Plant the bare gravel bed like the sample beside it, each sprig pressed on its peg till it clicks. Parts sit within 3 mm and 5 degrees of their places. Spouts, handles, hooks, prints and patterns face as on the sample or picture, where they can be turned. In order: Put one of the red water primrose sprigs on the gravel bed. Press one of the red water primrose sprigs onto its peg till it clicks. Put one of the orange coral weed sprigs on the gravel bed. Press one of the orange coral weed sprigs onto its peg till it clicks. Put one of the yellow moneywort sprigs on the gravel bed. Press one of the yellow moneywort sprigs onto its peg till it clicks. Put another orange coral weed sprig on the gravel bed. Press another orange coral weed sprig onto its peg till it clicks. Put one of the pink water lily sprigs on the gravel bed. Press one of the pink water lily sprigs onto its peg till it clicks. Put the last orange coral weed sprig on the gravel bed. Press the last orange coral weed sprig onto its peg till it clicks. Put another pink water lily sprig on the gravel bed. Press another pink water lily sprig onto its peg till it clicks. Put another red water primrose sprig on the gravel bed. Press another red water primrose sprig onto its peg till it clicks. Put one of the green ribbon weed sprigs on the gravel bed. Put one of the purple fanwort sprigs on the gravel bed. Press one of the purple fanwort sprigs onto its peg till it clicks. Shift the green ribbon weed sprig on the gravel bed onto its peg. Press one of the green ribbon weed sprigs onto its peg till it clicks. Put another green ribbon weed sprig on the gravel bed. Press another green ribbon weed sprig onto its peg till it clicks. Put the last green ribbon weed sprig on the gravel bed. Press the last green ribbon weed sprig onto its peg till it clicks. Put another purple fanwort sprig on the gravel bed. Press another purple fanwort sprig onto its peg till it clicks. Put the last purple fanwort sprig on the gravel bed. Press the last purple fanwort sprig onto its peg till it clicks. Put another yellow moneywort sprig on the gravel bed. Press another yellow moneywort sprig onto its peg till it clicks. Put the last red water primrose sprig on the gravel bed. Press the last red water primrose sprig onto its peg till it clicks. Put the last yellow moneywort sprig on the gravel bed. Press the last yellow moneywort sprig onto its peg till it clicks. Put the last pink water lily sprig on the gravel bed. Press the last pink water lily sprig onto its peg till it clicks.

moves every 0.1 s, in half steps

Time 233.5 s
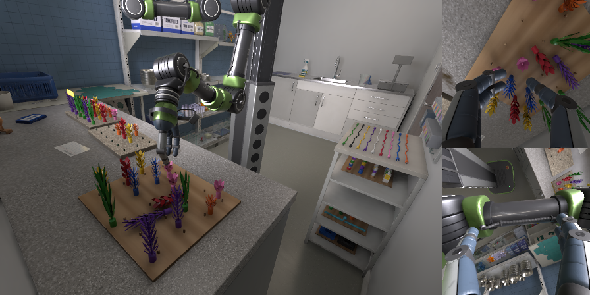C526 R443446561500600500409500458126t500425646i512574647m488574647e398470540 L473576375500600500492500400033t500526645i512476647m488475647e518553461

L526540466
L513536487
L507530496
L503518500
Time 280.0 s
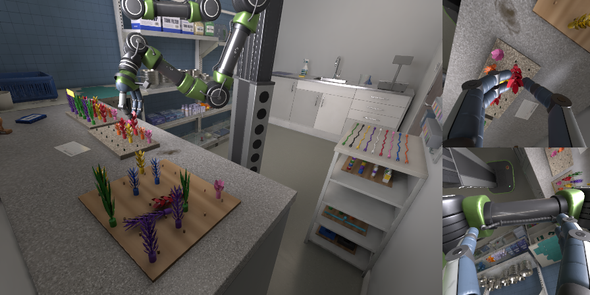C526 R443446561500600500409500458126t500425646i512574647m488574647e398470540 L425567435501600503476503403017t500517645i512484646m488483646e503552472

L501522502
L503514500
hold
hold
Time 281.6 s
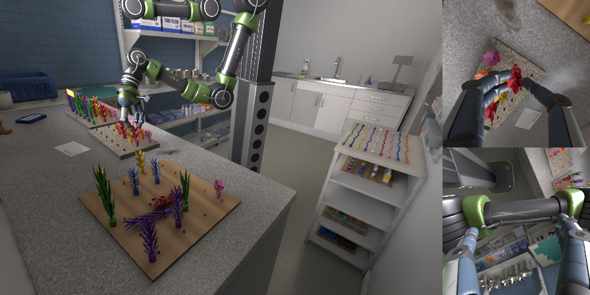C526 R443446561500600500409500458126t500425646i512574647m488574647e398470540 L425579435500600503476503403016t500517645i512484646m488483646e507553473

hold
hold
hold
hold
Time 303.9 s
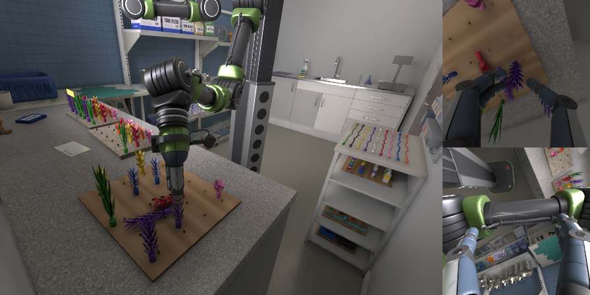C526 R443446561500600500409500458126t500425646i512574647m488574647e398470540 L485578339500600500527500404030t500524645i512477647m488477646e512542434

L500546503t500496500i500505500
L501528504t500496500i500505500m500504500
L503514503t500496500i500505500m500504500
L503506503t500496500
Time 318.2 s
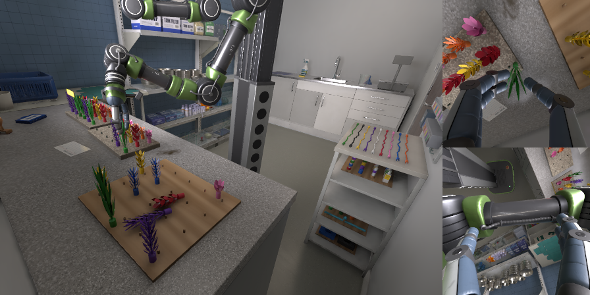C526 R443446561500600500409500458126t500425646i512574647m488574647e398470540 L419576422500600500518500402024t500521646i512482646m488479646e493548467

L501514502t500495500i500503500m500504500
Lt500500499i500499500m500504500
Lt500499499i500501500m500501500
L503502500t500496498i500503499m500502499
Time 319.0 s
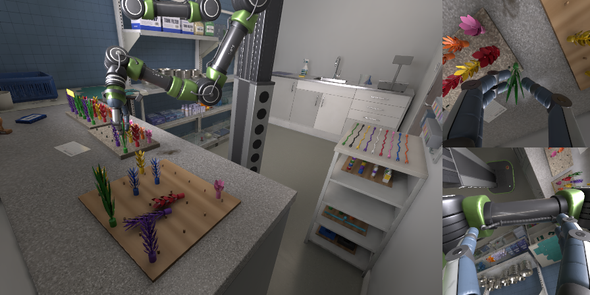C526 R443446561500600500409500458126t500425646i512574647m488574647e398470540 L419577422500600500518500402018t500517645i512483646m488481646e494548467

L503488500
L501474502
L500452503
L498436507500502500500
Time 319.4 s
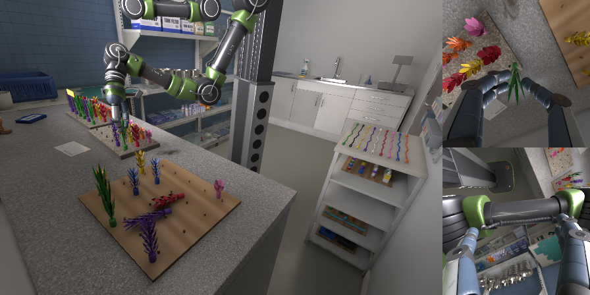C526 R443446561500600500409500458126t500425646i512574647m488574647e398470540 L419573422500600500518500402017t500517645i512484646m488482646e493547466

L493434511503510500500
L490444516504516502500
L488464517507520502500
L490480516506518501500
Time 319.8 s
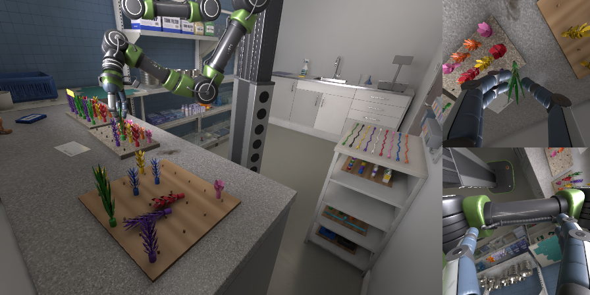C526 R443446561500600500409500458126t500425646i512574647m488574647e398470540 L417565424499600502511502401017t500517645i512484646m488482646e490546466

L494496512504514502500
L498506507
L501510504
L501510502
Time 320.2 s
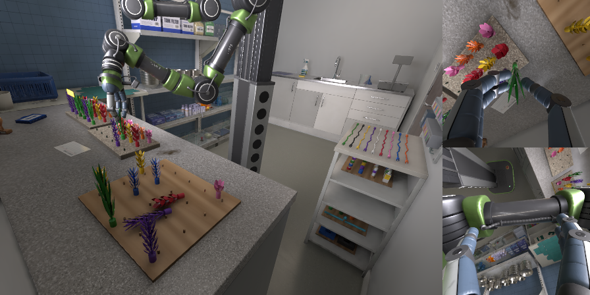C526 R443446561500600500409500458126t500425646i512574647m488574647e398470540 L417565425499600503506504400017t500517645i512484646m488482646e490546466

hold
hold
Lt500495498i500505499m500504499
hold
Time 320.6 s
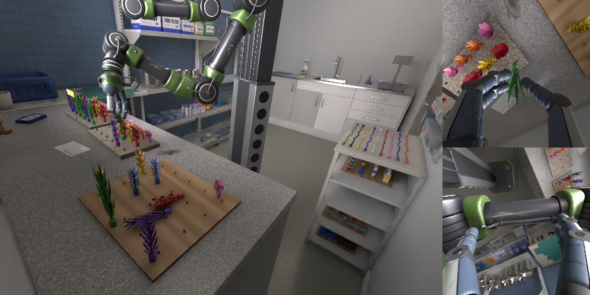C526 R443446561500600500409500458126t500425646i512574647m488574647e398470540 L416566425499600504506504400016t500517645i512484646m488482646e490546466

hold
L503524500496500501500
L503544500494500502500
L504554502494500502500
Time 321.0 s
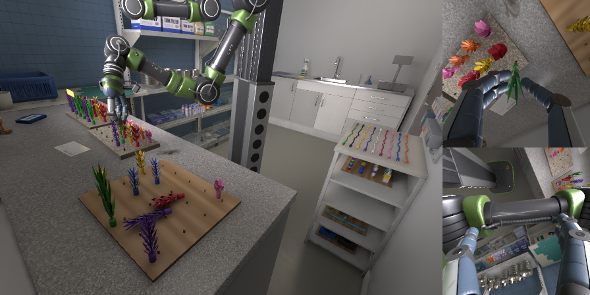C526 R443446561500600500409500458126t500425646i512574647m488574647e398470540 L416570425499600502506502400016t500516645i512484646m488482646e492547467

L503546500
L503532500
L503522500
hold
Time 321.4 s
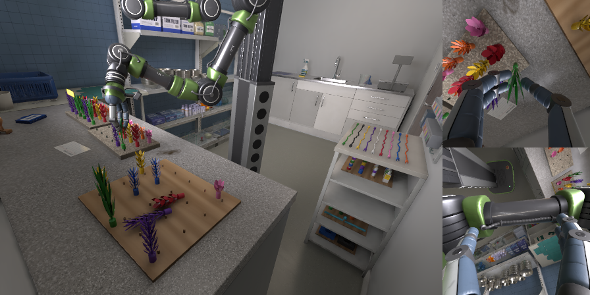C526 R443446561500600500409500458126t500425646i512574647m488574647e398470540 L416575425498600500506501400016t500516644i512484646m488482645e494548468

hold
hold
hold
L503498500
L503492500
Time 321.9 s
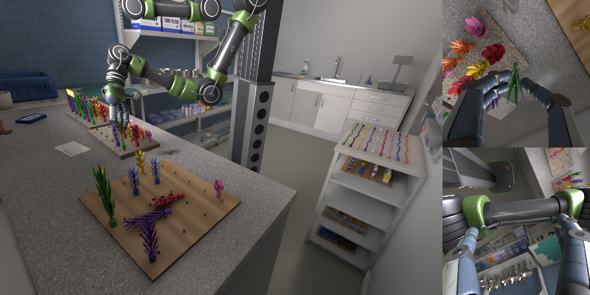C526 R443446561500600500409500458126t500425646i512574647m488574647e398470540 L417575425498600500506500400015t500516644i512484646m488482645e494548468

L504490502
hold
L503494503
L503498503
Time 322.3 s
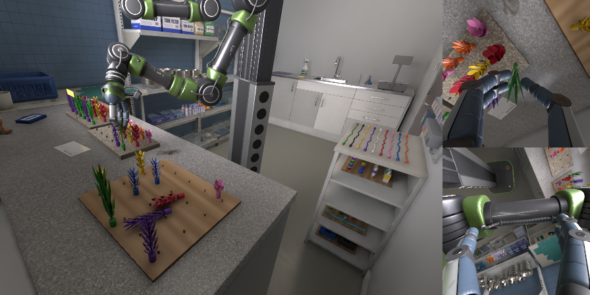C526 R443446561500600500409500458126t500425646i512574647m488574647e398470540 L417574425498600501506501400016t500516644i512484646m488482646e494548468

L503502503
L501506502
L503510500
L503512500
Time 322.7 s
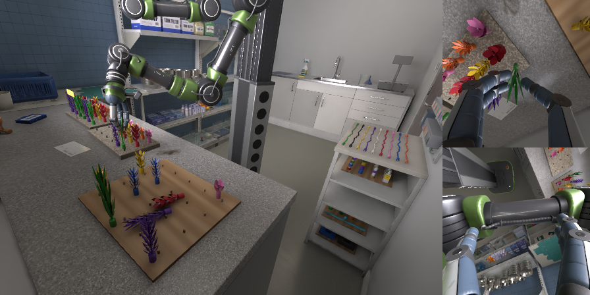C526 R443446561500600500409500458126t500425646i512574647m488574647e398470540 L417575425498600500506501400016t500516644i512484646m488482646e494548468

hold
hold
hold
L503508500t500497499i500505498
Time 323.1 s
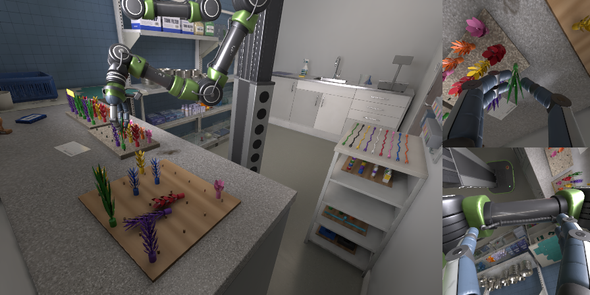C526 R443446561500600500409500458126t500425646i512574647m488574647e398470540 L417575425498600500506500400015t500516644i512484646m488483645e495548468

hold
hold
L503500500
L504492502
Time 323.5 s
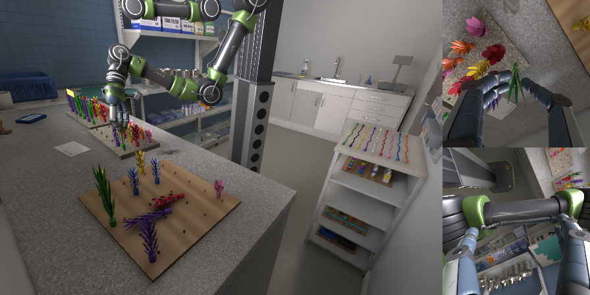C526 R443446561500600500409500458126t500425646i512574647m488574647e398470540 L417575425498600500506500400015t500516644i512485645m488483645e495548468

L504490502
hold
hold
L504498502
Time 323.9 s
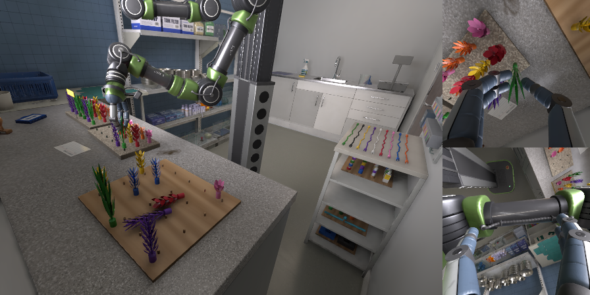C526 R443446561500600500409500458126t500425646i512574647m488574647e398470540 L417574425498600501506501400016t500517644i512485645m488483645e494548468

L504502502
L504508502
L501510502
L501512502
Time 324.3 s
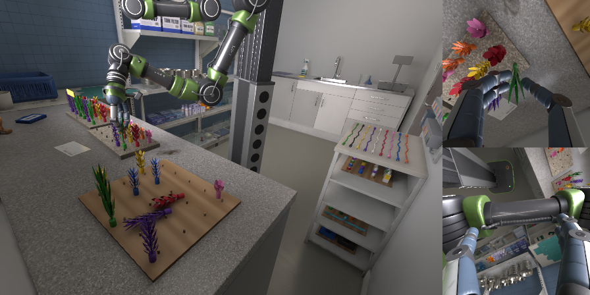C526 R443446561500600500409500458126t500425646i512574647m488574647e398470540 L417575426498600500506501400015t500517644i512485645m488483645e495548468

hold
hold
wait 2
L503500500
L503492500
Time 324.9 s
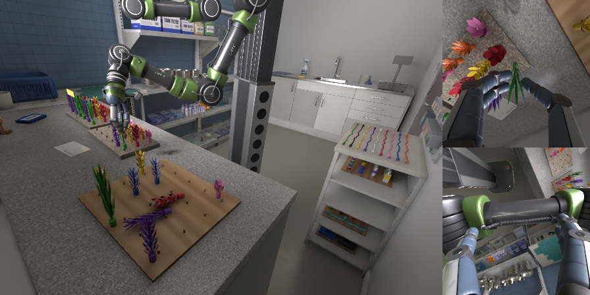C526 R443446561500600500409500458126t500425646i512574647m488574647e398470540 L417575426498600500506500400015t500516644i512485645m488483645e495548468

L503490500
hold
L502494499
L502498499
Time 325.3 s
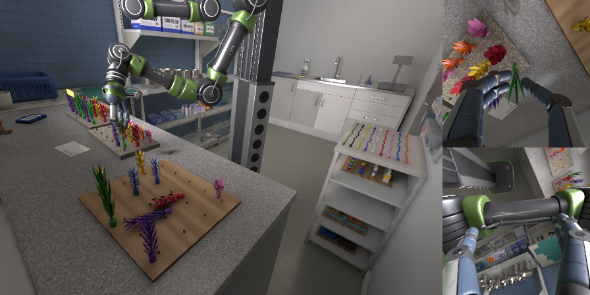C526 R443446561500600500409500458126t500425646i512574647m488574647e398470540 L417575426498600501506501400016t500517644i512485645m488483645e494548468

L502502499
L502506499
L503510500
L503512500
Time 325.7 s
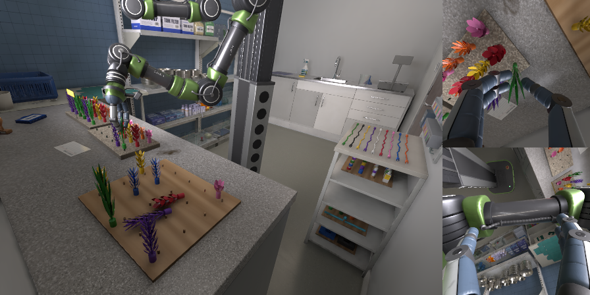C526 R443446561500600500409500458126t500425646i512574647m488574647e398470540 L417575425498600500506501400016t500517644i512485645m488483645e495548468

L503510500
hold
hold
hold
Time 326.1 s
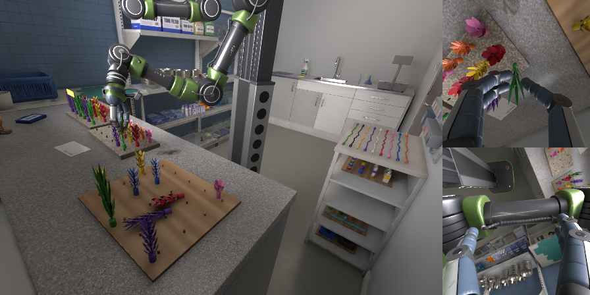C526 R443446561500600500409500458126t500425646i512574647m488574647e398470540 L417575425498600500506500400015t500516644i512485645m488483645e495548468

L503500500
L503492500
L503490500
hold
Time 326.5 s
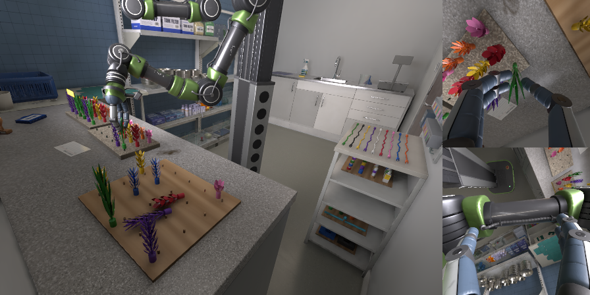C526 R443446561500600500409500458126t500425646i512574647m488574647e398470540 L417575425498600501506501400015t500517644i512485645m488483645e494548468

L501494502
L501498502
L501502502
L501508502
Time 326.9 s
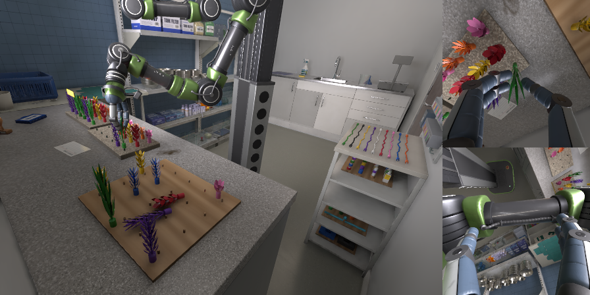C526 R443446561500600500409500458126t500425646i512574647m488574647e398470540 L417575425498600501506501400016t500517644i512485645m488483645e494548468

L503510500
L503512500
L503510500
hold
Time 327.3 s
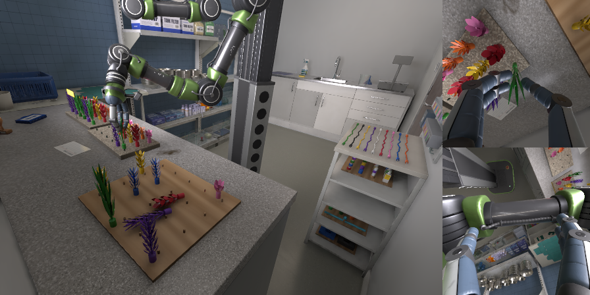C526 R443446561500600500409500458126t500425646i512574647m488574647e398470540 L417575425498600500506500400015t500516644i512485645m488483645e495548468

hold
hold
L503500500
L503492500
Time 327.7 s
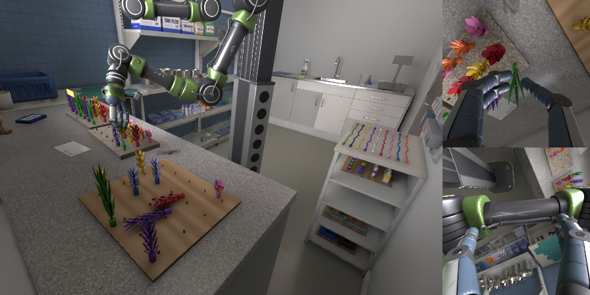C526 R443446561500600500409500458126t500425646i512574647m488574647e398470540 L417575425498600500506501400015t500516644i512485645m488483645e494548468

L503490500
hold
L503494500
L503498500
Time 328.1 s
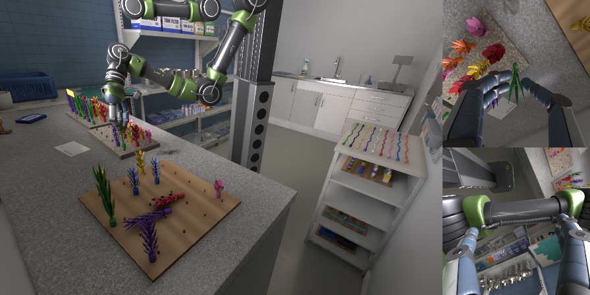C526 R443446561500600500409500458126t500425646i512574647m488574647e398470540 L417575425498600501506501400015t500517644i512485645m488483645e494548468

L503502500
L503508500
L503510500
L503512500
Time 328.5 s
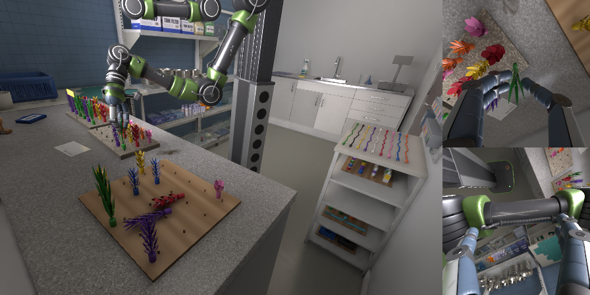C526 R443446561500600500409500458126t500425646i512574647m488574647e398470540 L417576425498600501506501400016t500517644i512485645m488483645e494548468

hold
hold
hold
L501500502
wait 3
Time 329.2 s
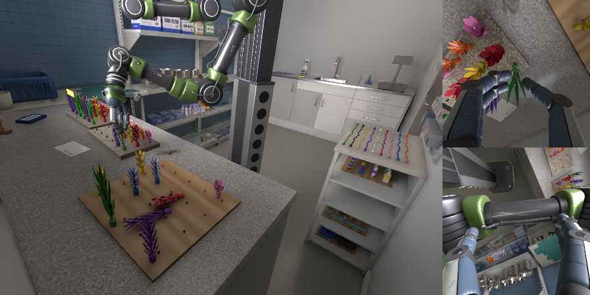C526 R443446561500600500409500458126t500425646i512574647m488574647e398470540 L417577425498600501506501400018t500518645i512484646m488482646e495548468

L501500502t500496499i500504499
L501500504t500498500i500501500m500501500
Lt500501500i500499500m500499500
L503498503t500502500i500498500m500498500
L501478502t500503500i500497500m500497500
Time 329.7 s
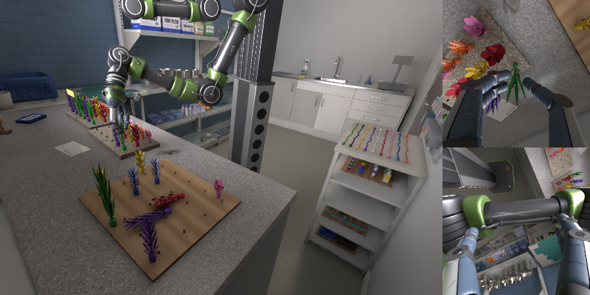C526 R443446561500600500409500458126t500425646i512574647m488574647e398470540 L417577425498600500506501400021t500520645i512482646m488481646e495548468

L503454500t500503500i500497500m500497500
L502432499
L503426500t500502500i500497500
L503438500499500498500i500497500m500499500
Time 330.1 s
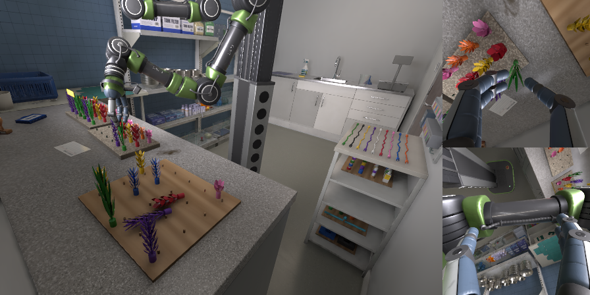C526 R443446561500600500409500458126t500425646i512574647m488574647e398470540 L417569425498600500506501400027t500523645i512480646m488478646e492547467

L501458502t500496500i500503500m500503500
L501478502500500497500m500504500
hold
L503494500500500497500t500496500i500504500m500504500
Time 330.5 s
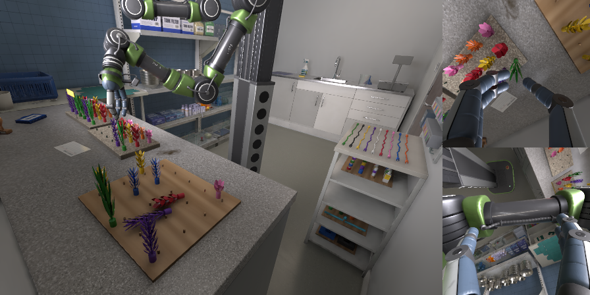C526 R443446561500600500409500458126t500425646i512574647m488574647e398470540 L416564425499600500506500400021t500519645i512482646m488481646e490546467

L503494500t500496500i500504500m500504500
Lt500496500m500504500
L501498502t500496500i500504500m500504500
L501502502t500496500i500504500m500504500
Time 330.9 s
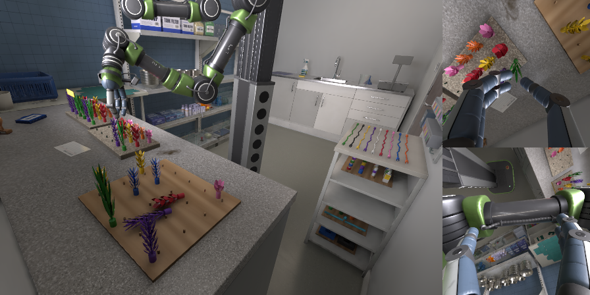C526 R443446561500600500409500458126t500425646i512574647m488574647e398470540 L417563425500600500506500400012t500515645i512486646m488485646e490546467

Lt500496500m500504500
L503506500t500496500i500504500m500504500
L503506500t500496500i500504500m500504500
L503508500t500496500m500504500
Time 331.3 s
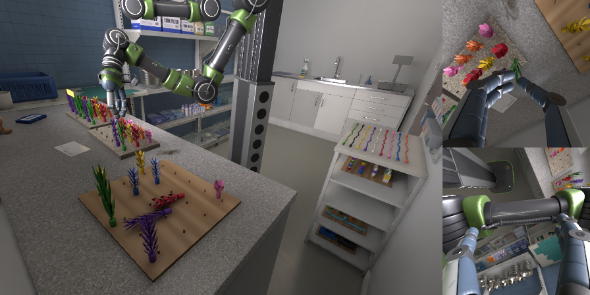C526 R443446561500600500409500458126t500425646i512574647m488574647e398470540 L416564425500600500506500400003t500510645i512490646m488490646e490546467

L503510500t500496500i500504500m500504500
L501514502t500496500i500504500m500504500
L501520502i500504500m500504500
L503524503t500498499i500501499m500502499
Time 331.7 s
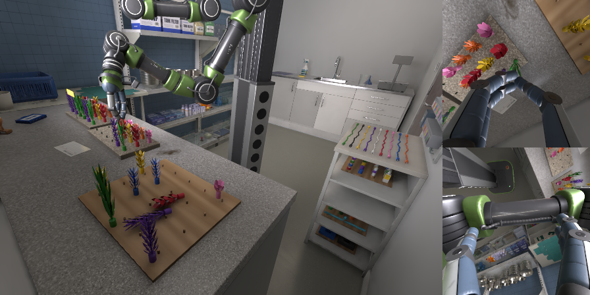C526 R443446561500600500409500458126t500425646i512574647m488574647e398470540 L416566425500600500506500400000t500505645i512494646m488494646e490546467

L504528505t500495497i500504498m500505498
L504528505t500491496i500507497m500507497
Lt500490496m500507497
L503526503
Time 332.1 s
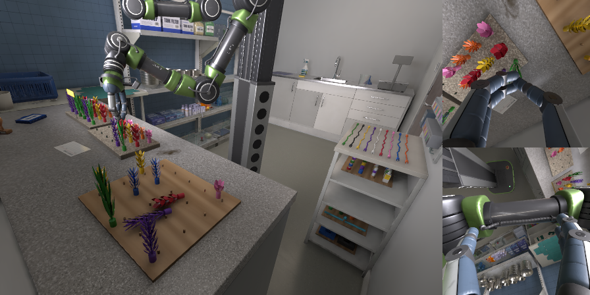C526 R443446562500600500409500458126t500425646i512574647m488574647e398470540 L416566426499600499506499400000t500503643i512496645m488496645e491546467

Lt500492497
hold
hold
L503510500t500493497m500505498
L504494499t500500499i500499500m500499500
